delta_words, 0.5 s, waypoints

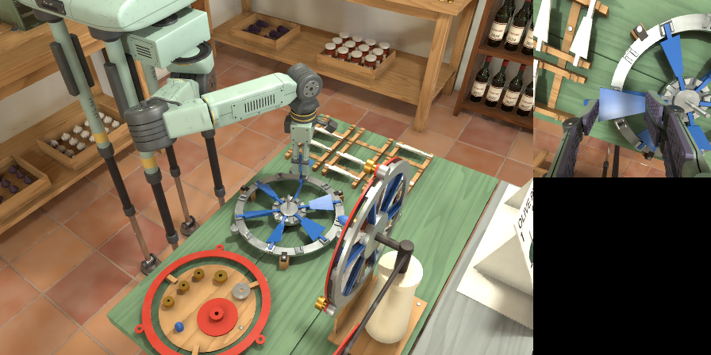R 62 798 898, 1 100 0, -25 0 -97, 61. Base. Camera 907, -3 69 72, 100 5 0

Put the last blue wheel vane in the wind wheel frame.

R left 13 down 23 near 32 cw 7 close 8
